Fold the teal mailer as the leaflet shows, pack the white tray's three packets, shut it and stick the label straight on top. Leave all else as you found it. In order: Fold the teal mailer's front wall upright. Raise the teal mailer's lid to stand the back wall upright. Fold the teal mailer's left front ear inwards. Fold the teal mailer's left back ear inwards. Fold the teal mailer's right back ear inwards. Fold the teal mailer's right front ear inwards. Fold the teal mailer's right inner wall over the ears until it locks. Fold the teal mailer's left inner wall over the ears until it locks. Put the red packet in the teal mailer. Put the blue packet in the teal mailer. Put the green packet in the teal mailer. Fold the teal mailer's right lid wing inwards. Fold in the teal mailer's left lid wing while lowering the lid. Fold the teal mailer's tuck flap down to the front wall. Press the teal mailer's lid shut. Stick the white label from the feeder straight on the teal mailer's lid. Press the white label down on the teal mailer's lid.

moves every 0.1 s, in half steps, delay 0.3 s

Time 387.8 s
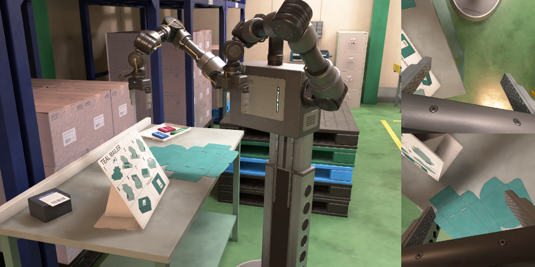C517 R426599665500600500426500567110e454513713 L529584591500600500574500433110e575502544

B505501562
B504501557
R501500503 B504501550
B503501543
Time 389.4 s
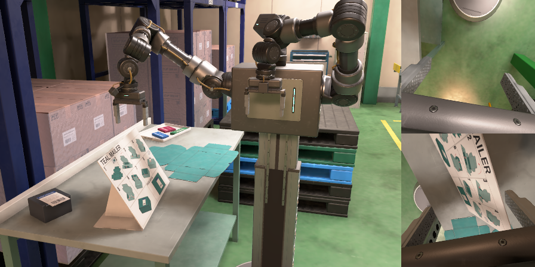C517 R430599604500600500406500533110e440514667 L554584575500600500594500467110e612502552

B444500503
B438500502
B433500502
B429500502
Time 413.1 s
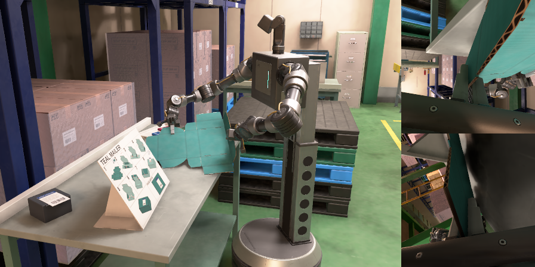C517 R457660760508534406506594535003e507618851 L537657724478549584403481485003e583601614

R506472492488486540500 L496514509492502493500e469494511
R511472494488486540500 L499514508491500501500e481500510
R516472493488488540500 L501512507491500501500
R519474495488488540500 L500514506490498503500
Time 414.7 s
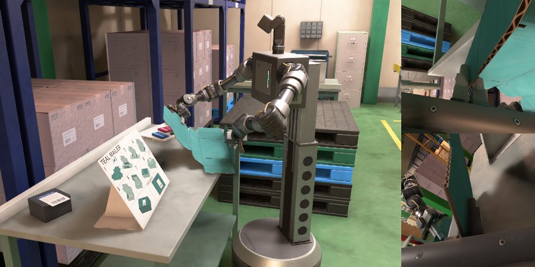C517 R472644760507513401417556502003e518622869 L537668729483567572402485491003e569604621

R557510515488494540500 L495514507491498505500
R557514513488496540500 L496514505491498505500
R559516513488496540500 L496514505491498505500
R559520513489496539500 L496514505491498505500
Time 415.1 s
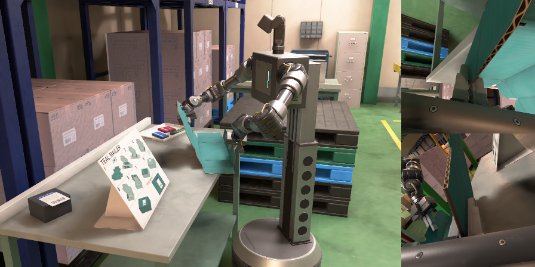C517 R481645762507507401405531495003e524624875 L537671730482571568402483492003e566605624

R561524514490498539500 L498514506494498504500
R566524512491498537500 L496508505496498505500
R573522506496498537500 L497506503
R574522504498498532500
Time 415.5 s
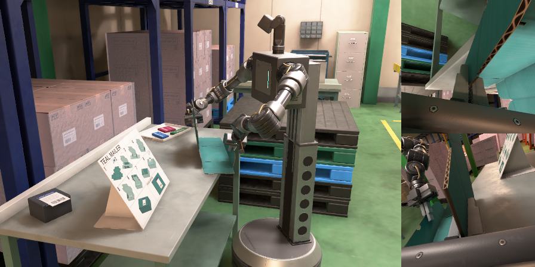C517 R491648765508501400400504493003e531626880 L537674730480574564402480493003e564607626

R568530504498498525500
R557536504499498519500e521504513
R542536502499498513500e514504508
R525530502500498504500e508506501
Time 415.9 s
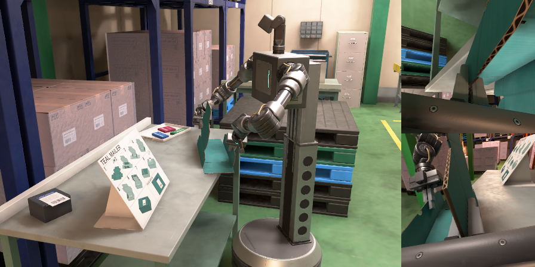C517 R504650767507500400402480493003e537627885 L537674731479575563403479493003e564607626

R504520502502498496500 L493506501
R465504496502498479500 L483506499500498500500
R426490491504498463500 L474506496498498504500
R395484487504500452500 L464506494500498506500
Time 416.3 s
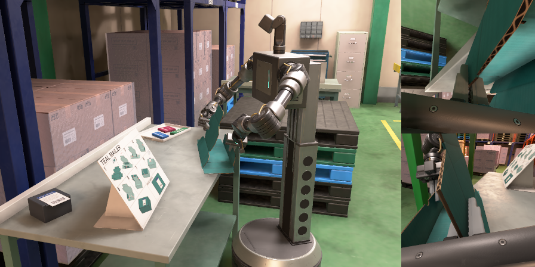C517 R510653767508500400404472493004e539627886 L538674731479575563403479493003e564607626

R381486484505500450500 L456506491499498508500
R379494483505500450500 L453506489499498508500
R379500483506500453500 L454506490499498508500
R386506483506500453500 L458508491499498508500
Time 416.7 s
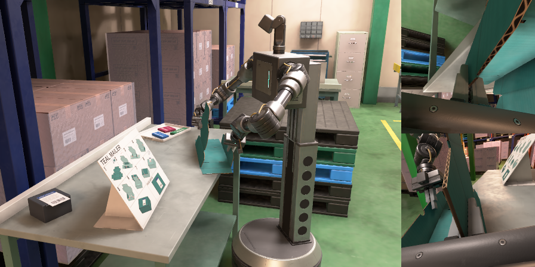C517 R492649765508499400400498492003e531626880 L532674730477574563403476493003e564607626

R394512485506500453500 L462506493499498508500e495498502
R406518487506500455500 L470506494499498508500e495498502
R422522490506500459500 L479506494
R451518493506500474500 L486506497
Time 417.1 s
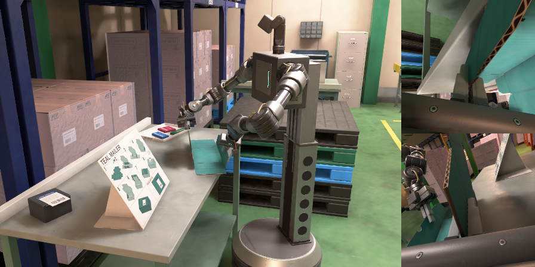C517 R474649762508499400403523491003e520626868 L526674728473573563404472493003e563606626

R477512497505500487500
L496506498
R500504500503500499500
hold
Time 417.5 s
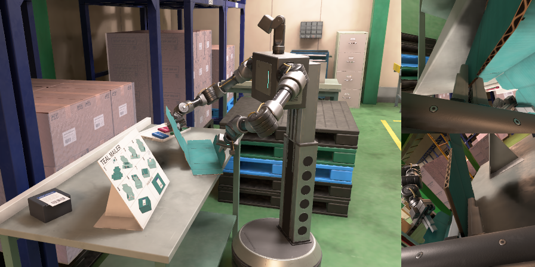C517 R463652761508499400409540492003e514624859 L524674728472573563405470492003e562606626

hold
L496506498497500501527
hold
L498504499500500500500
hold
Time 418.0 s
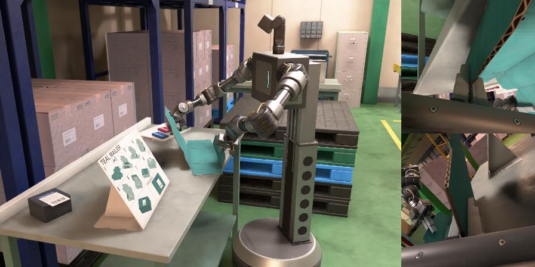C517 R463652761508499400409540492003e514624859 L523674727471573562405469492008e562606626

hold
L502500501
L502500486
L503500460
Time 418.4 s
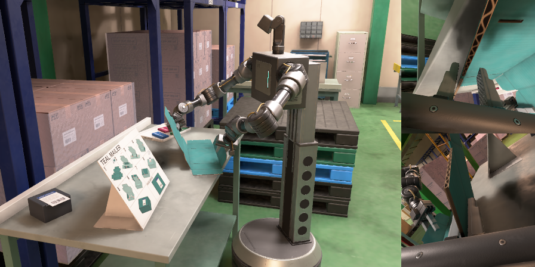C517 R463652761508499400409541493003e514624859 L523675727471573562405469492030e562606627

L505500424
L508500397
L505500381499500493500
L496502382499500480500
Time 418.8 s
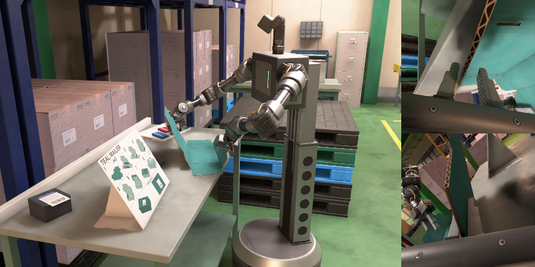C517 R463652761508499400409541493003e514624859 L523675723471573562405469492030e567604623

L471500408498498473500e495452487
L437496448494498472500
L419492497490498477500
L418488538486498481500
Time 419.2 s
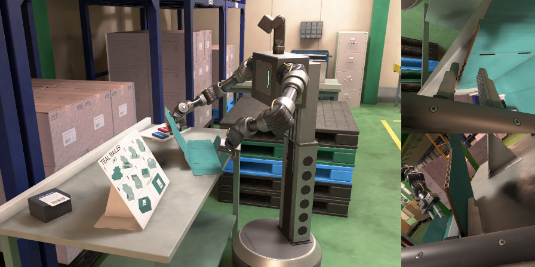C517 R463652761508499400409541493003e514624859 L524675702477575562403476492030e576596615

L437490569485498485500
L459496589483498484500
L488508599485498485500
L518518598485500485500e423508577
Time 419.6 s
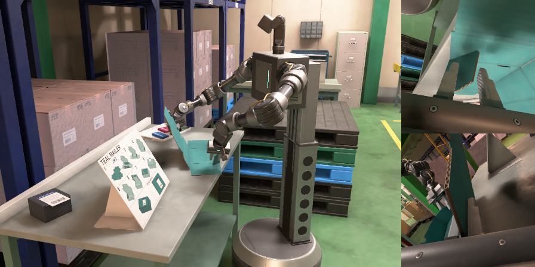C517 R463652761508499400409541493003e514624859 L510674703488582556401491492030e559592624

L537524584486500488500e442514567
L544522566489500489500e456510555
L536516543492500493500e475512535
L520508521
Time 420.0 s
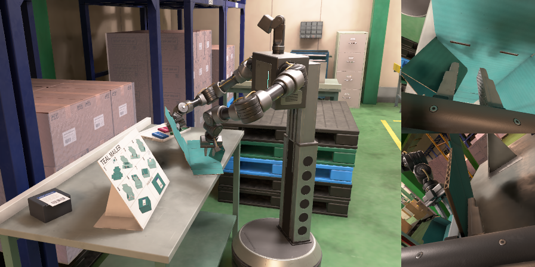C517 R463652761508500400409541492003e513623859 L511676720496588548400500492030e544594638

L502498494502500501500
L488486467507500503500
L474476437514500503500
L463466411519500506500
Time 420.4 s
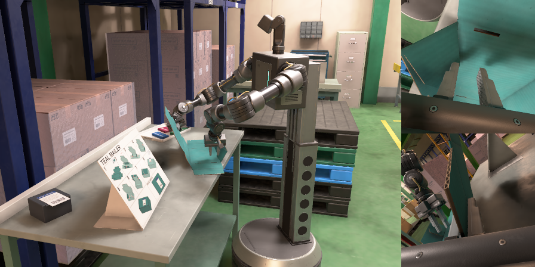C517 R463652761509500400409541492003e513623859 L515678726499590545400503492030e540595642

L458472396522500505470
L453486388520498504500
L452502390518500503500e539486462
L450510389516500502500
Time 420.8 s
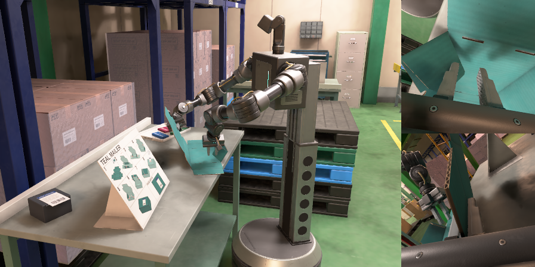C517 R463652761508500400409541492003e514624859 L510673714497585553400501492030e550592630

L440510400513500501500
L421506414508500501500
L400504438503502503500
L384508461500506506500
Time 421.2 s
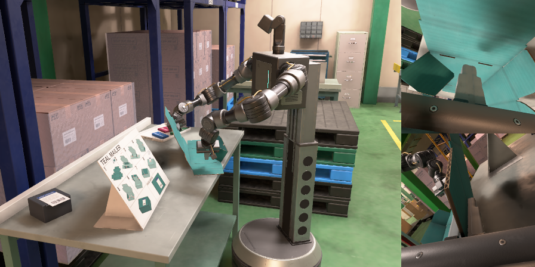C517 R463652761508500400409541493003e514624859 L501673693495578562400500492000e556590625

L386514492497510507500
L399516526498512510500
L437516554497512514500
L486512570496514516500
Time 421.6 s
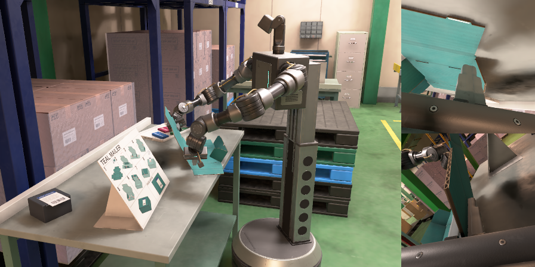C517 R463652761508500400409541493003e514624859 L480675682495576565400497496000e542590639

L534500564494514519500
L567482543491516527500
L578472536489516532500e570482408
L576474551487518536500e559486429
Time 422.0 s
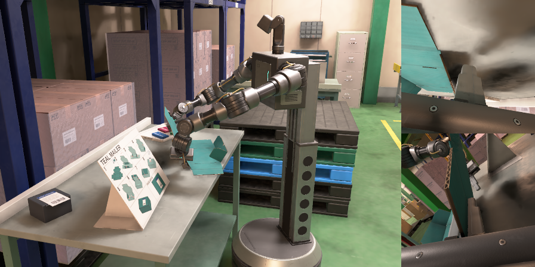C517 R463652761508500400409541493003e514624859 L475677693494577563401488505000e537592646

L558484569487518538500e536494461
L538498587485518537500
L510506593483516536500
L483508595483516536500
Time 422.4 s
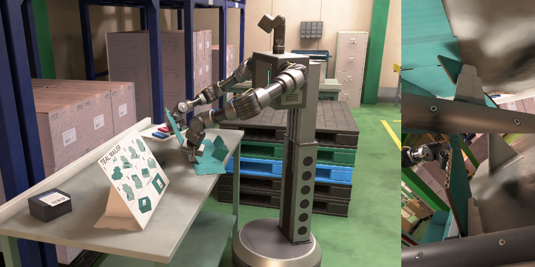C517 R464652761510501400409541492003e513623858 L486672699484579559406470515000e548589632

L467514581485514533500
L458516561486512529500
L463514532490508520500
L478510512495504511500
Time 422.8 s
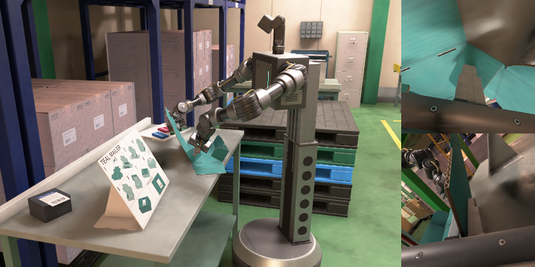C517 R463652761509500400409541492003e513623859 L487673716471580552418451529000e543593637

L499498491496502505500
L514484471490504503500
L526468452482510506540e510452470
L535456441475514509540
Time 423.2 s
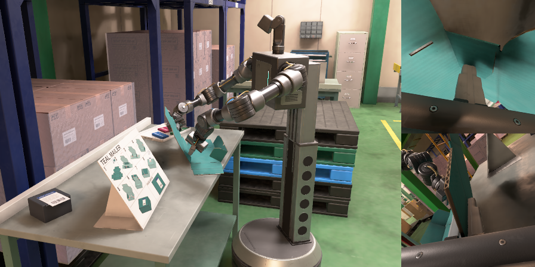C517 R463652762508500400409541493003e514624859 L482675722464580549425444536000e541594641

L542456450469520511540
L540462467469522513540
L535468482468522515540
L533472492470524516534
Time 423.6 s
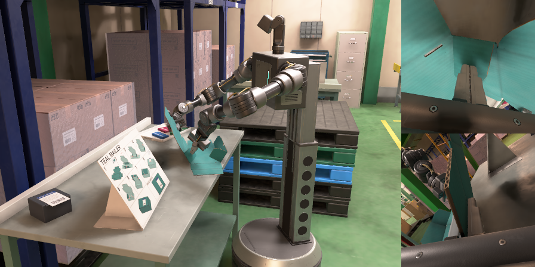C517 R463652761508499400409541493003e514624859 L487670713464583541430446547014e543585635

L533472494470524516500
L533474494468524515500
R506498500500500504500 L533478494468524515500
R513496501500500511500 L534482497469524513500
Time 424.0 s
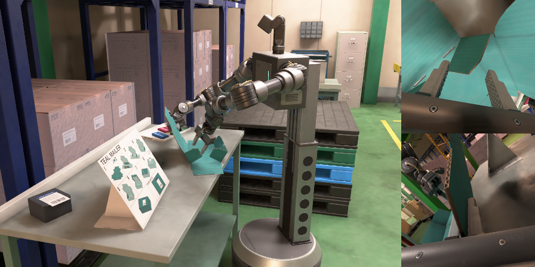C517 R463652761508499400409541492003e514624859 L494663710460587530444451567070e542578636

R523492503500500522500 L531490498468524511500
R533490503499498528500 L531494498468524509500
R540490503499498534500 L529500497467524508500e458470556
R542492504499498534500 L529502497467524506500
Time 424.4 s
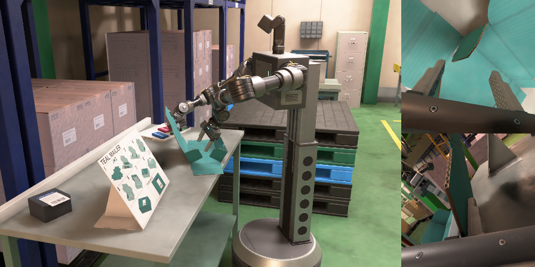C517 R464652761508500400407537493003e515624861 L500659709456588519460462584070e537572640

R543494505499500534500 L529504499467524506500
R543498505499500534500 L529506499467524506500
R542500504500500532500 L524504499469522507500
R535502504499498528500 L522502500472520506500
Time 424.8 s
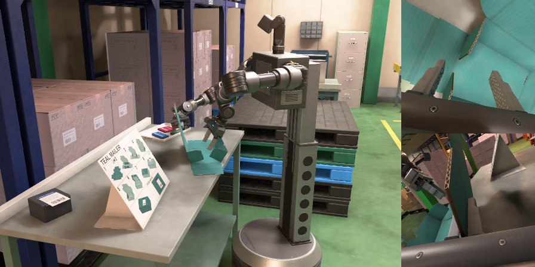C517 R471649762508500400402517492003e519625867 L505659708454588507476480595070e530567651

R524504504499498519500 L513500499481514503500
R514504502 L507500499
R504504500501500503500 L501502498497502501500
hold
